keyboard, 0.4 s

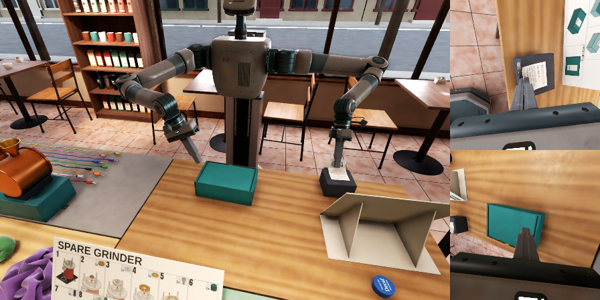R -117 585 802, 41 90 -11, -87 43 23, 0. L 499 660 858, -4 93 -38, -10 -38 -92, 0. Base. Camera 756, 0 56 83, 100 1 0

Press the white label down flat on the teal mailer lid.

L> a1 r30 s9
